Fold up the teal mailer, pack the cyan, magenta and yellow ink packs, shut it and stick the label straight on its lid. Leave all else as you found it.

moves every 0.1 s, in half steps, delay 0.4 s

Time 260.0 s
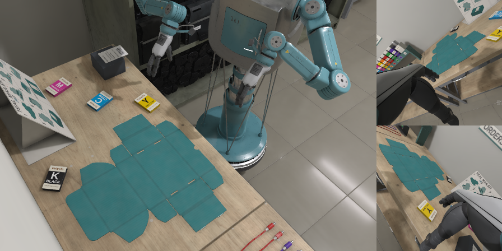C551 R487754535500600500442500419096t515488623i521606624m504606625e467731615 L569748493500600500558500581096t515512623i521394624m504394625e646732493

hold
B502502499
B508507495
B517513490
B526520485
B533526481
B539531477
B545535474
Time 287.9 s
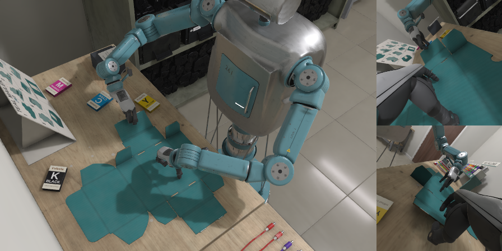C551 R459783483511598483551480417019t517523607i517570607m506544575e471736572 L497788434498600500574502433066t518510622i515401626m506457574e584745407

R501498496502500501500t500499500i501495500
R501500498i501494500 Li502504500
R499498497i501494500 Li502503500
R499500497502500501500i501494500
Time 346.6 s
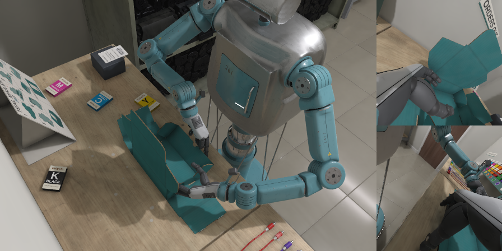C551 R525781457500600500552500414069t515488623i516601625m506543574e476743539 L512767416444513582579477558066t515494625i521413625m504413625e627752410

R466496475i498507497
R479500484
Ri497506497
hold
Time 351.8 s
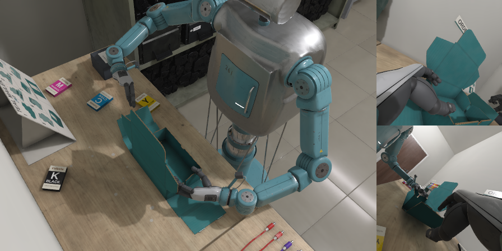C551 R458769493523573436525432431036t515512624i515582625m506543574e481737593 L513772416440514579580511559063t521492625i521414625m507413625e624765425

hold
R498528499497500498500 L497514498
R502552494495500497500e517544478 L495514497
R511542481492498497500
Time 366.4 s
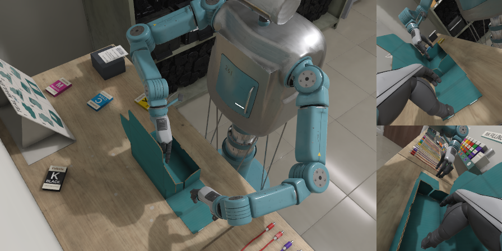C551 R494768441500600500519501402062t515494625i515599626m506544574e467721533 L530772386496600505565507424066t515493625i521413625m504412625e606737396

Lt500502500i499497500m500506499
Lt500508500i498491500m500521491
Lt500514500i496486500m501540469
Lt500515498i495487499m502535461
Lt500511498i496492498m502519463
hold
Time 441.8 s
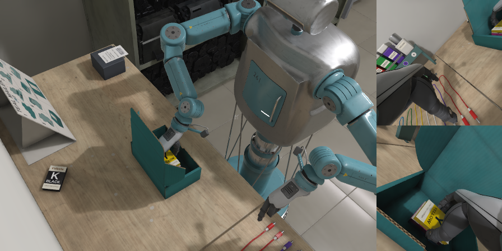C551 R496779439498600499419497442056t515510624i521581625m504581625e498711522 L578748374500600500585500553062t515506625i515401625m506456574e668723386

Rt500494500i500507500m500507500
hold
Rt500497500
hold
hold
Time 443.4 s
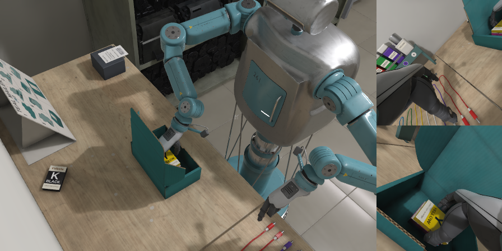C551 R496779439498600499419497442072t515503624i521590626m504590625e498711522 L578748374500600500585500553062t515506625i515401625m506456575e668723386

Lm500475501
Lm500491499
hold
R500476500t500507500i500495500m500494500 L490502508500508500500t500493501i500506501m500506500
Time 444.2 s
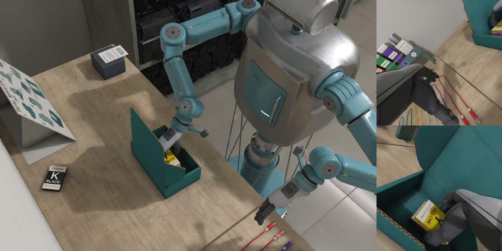C551 R496779439498600499419497442072t515503624i521590626m504590625e498711522 L578748375500600500585500552096t515512623i521394624m504394625e668723386

R495402518484500521500t500502500i500494500m500495500 L453508538501538506500t500486500i500511500m500512500e468498483
R492404519482500527500t500502500 L453506538502538508500t500487500i500512500m500512500
R491408518481502528500t500502500m500498500 L452508540503540507500t500491500i500512500m500511500
R486408514482502527500t501511498i499493498m500496499 L452508540501540506500t500493499i500506499m500503499
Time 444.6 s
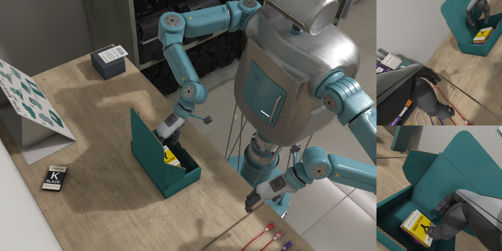C551 R495759440492600495419491442042t515518624i521575626m504575625e496701525 L569750382497600501595502530069t515494624i521411625m504411625e666715383

R481408507483500525500t500501500i500499500m500499500e501460520 L452508540501538506500t500502500i500501500m500501500
R471412493486500522500t500499500i500502500e504462512 L453508541501538506500t500501500i500501500m500501500
R460422481489500517500e506466506 L454508539501538506500t501487498i500510499m500506499
R446438466492500512500m500501500 L453506538501538506500t500499500i500502500m500502500
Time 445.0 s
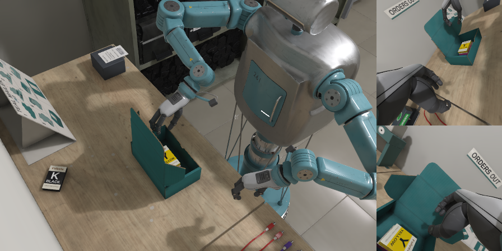C551 R493739443474595481422468446035t515521624i521571625m504572625e495692531 L559751390494600503600506502040t515480624i521426625m504425625e657721381

R433462456496500507500 L453510538501538506500t500494500i500504500m500503500
R441480458 L451508537501538506500t499505501i500496501m500499501
R468494479 L453508538501538506500
R493500496499500502500 L454508539501538506500
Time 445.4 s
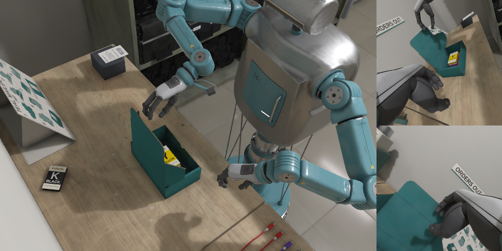C551 R486721440461588473428452450033t515523624i521571625m504571625e495684535 L549753398491599506596510475029t516474623i521431625m504428625e645731381

R502500501 L453510541501538506500t500502500
L449514540501534506500
L444522537501528506500
L445530535501520503500
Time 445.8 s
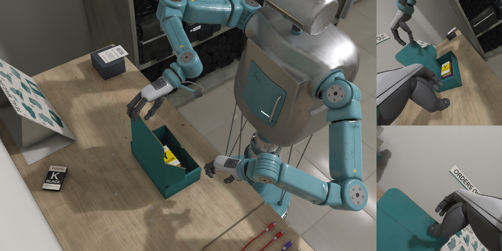C551 R476717434459587472429451450034t515523624i521571625m504571625e496684532 L539755407489599509585514449034t515477624i521428626m504428625e630737382

L446540534499512502500
L458550527499506502500
L470556516
L484556509
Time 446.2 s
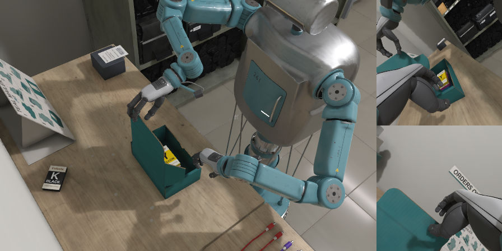C551 R476717434459587471429450451034t515523624i521571625m504571625e496684532 L528758415488599513570517431035t515478624i521428626m504428626e616740386

L492556504
L499544502
L500522500
hold
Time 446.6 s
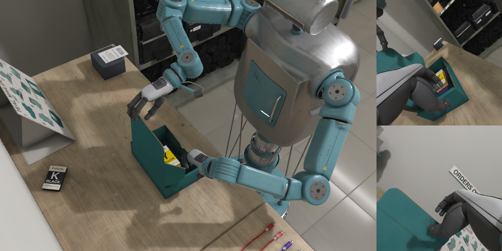C551 R476717434459587471429450451034t515523624i521571625m504571625e496684532 L520769420489599513567517428036t515478624i521428626m504428626e608744391

hold
hold
hold
R500508500t500504500i500496500m500495500 Lt500495500i500506500m500506500
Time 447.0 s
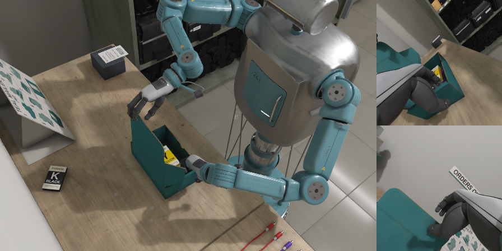C551 R476717434459587471429450451034t515523624i521571625m504571625e496684532 L519776420488599512567517428036t515478624i521428626m504428626e608747393

R502514501
R502518501t500504500i500496500m500495500 Li500507500m500506500
R502516501t500503500i500496500m500495500 Lt500496500i500507500m500506500
Rt500503500i500496500m500495500 Li500506500m500506500
Rt500503500i500496500m500495500 Lt500496500i500507499m500506499
R500500500t500503500i500496500m500495500 Lt500496500i500507499m500506499
Rt500504500i500496500m500495500 Lt500496500i500506500m500505500
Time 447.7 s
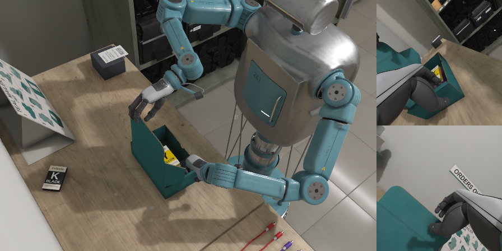C551 R476720434459587471429450450026t515526624i521567625m504566625e495686532 L519776420488599512567517428025t515474624i521434626m504434626e608747393

Ri500496500m500495500 Lt500496500i500504500m500499500
Rt500504500i500496500m500495500 Lt500496500i500505500m500498500
R500500500t500504500i500495500m500495500 Lt500499500i500502500m500501500
Rt500504500i500495500m500495500 Lt501492497i500507497m500505498
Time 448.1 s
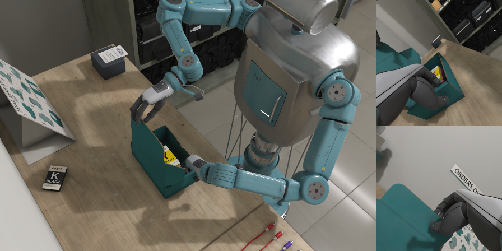C551 R477721434459587471429450451017t515530624i521562625m504560625e495686532 L519776420488599512567517428013t515470624i521443625m504441625e608747393

Rt500504500i500495500 Lt501483494i499512494m500508497
Rt499499500i500495500m500499499 Lt502477491i499516492m500508496
Rt500504499i500498499m500497498 Li498515493
Rt501513495i499493496m500494497
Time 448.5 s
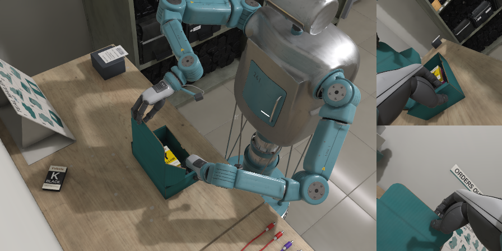C551 R477721434459587471429450451006t516534624i521557625m504554626e495686532 L519776420488599512567517428009t515467625i521445626m504441625e608747393

Rt502522491i499489494m501492496
Rt502522491i499488495m501492496 Lt504479492
Ri499488495m501491496
hold
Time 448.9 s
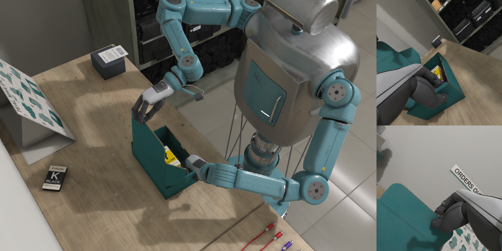C551 R477721434459587471429450450002t515535624i521552626m504552625e495686532 L519776420488599512568517428005t515465624i522447625m504444624e608747393

Rm500491495
R505502503496500507500e498500506 L500502500
R514506512487500520500e496508509 L500504500
R522510517480500530500e494520508 L502506501
R524516518477500530500e494530506
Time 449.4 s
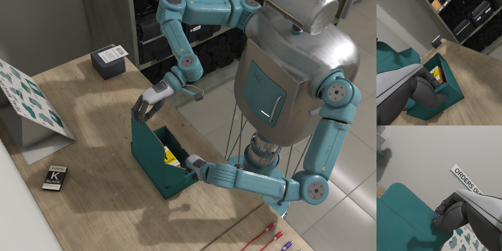C551 R477721434459587471429450450000t516538623i521552625m504552626e495686532 L519776420488599512567517428005t513465624i518447625m503444624e608747393

R524522518477500530500e496538499 L501506498
R522530517479500532500e497542493
R521540516479502532500e501548481
R518548512479502532500t502518493i498486493m502489494 L500506500
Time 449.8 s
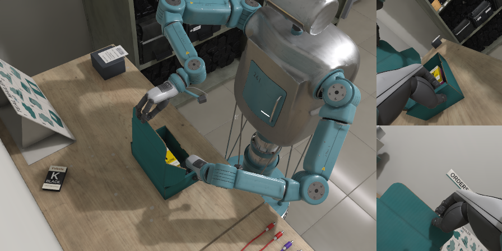C551 R479721436449578465436438455000t516538623i521552625m503551625e495688533 L519776420488598512567517428005t513465624i518447625m503444624e608747393

R515558510480500530500t501515494i498484492m502487493
R507568507483500529500t502512495i499483492
R499572502485500526500e512580482
R492566494486502522500e514582490
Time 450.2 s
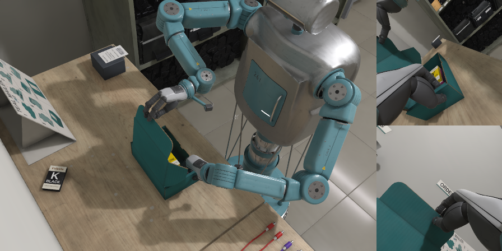C551 R484724439433558453453418467000t516542622i522554625m503554626e494695532 L519776420488598512567517428005t513465623i517447625m503444624e608747394

R490552493491500513500t502518493i497488494m503489494e513564494
R493532496497500505500
Rt501521492i498490496
hold
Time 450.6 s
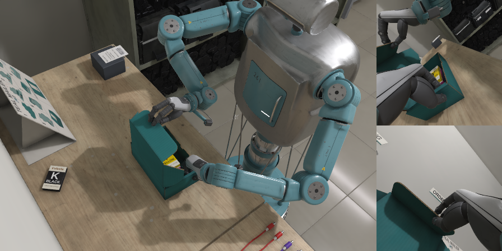C551 R486733441423535446472406480000t516539623i522552624m502552625e495709528 L519776420488598512567517428005t513465623i517447625m503444624e608748393

hold
L498500499
hold
hold
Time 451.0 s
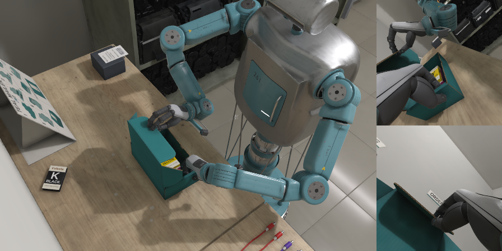C551 R485738440421525444479403486000t516538624i520551624m503554625e497717527 L519776420488598512567517428005t513465623i517447625m503444624e608747394

hold
R497508498504500493500t500512495i500493497m502492496 Lt504487496i502511496m501504499
R498504499t500502499i500499499m500499499 Lt501498500i501502500m500501500
R498502499506500492500t500499500i500501500m500501500 Lt500501500i499499500m500499500
R498500499t500499500i500502500m499502500 L500502500t500501500i499499500m500499500
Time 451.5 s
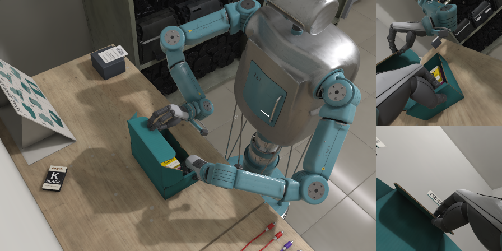C551 R485738440421525444479403486000t516538624i520552624m503554626e497717527 L519776420488599512567517428005t513465624i517447625m503444624e608747393

R498496499506500494500t500498500i500502500m500502500 Lt500501499i499498499m500498499
R498494499506500494500t500497500i500502500m500502500 Lt500502499i499498499m500497499
R500488500508500488500t500493500i500508500m500510500 Lt501507500i500489500m500492500
R501482503511500483500t500488500i500515500m500513499 Lt501513501i502483500m500487501
